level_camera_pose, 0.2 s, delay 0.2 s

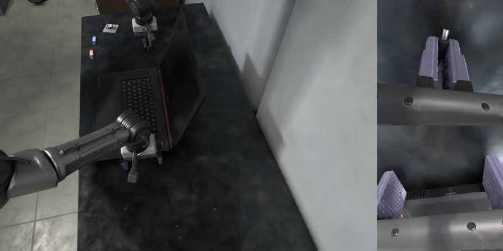R -141 734 385, 0 100 0, -99 0 -17, 94. L -174 721 944, 0 100 1, -99 0 -17, 10. Base. Camera 755, 0 82 58, 100 0 0
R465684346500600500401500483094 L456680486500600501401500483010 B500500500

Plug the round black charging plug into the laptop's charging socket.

R465684347500600500401500483094 L459683463500600500401500484000
